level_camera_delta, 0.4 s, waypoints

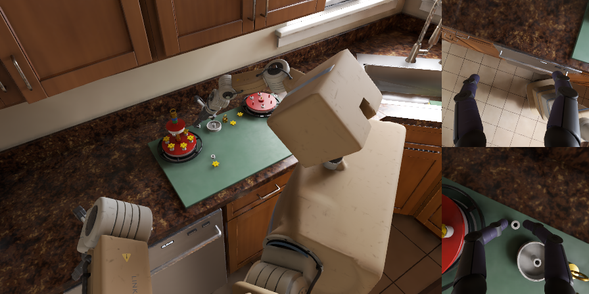R -145 875 1051, -47 81 35, 59 0 81, 26, tips 0 -21 146, 0 21 147. L -293 623 303, -37 88 30, 63 0 78, 126, tips 0 75 146, 0 -74 147. Base. Camera 917, -3 70 71, 100 4 0

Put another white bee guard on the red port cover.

R500516500501500500499t500500500i500500500 L500500500 B500500500
